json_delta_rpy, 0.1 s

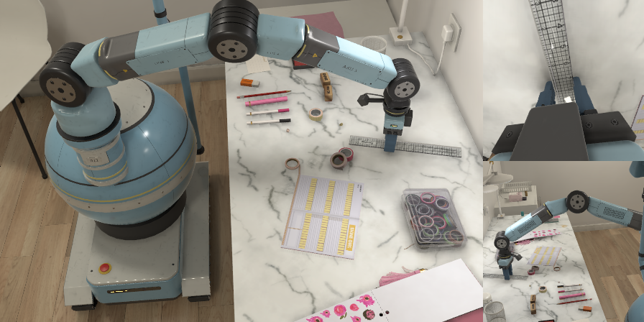R 292 858 17, 0 0 -100, 96 -28 0, 36. Camera 1386 479 1146, -69 -3 -73, 4 100 -8

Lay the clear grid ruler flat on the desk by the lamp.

{"arm": {"position": {"x": -0.2, "y": 0.3, "z": -1.5}, "rotation": {"roll": -0.1, "pitch": 0.1, "yaw": 0.0}, "grip": 0.57}}
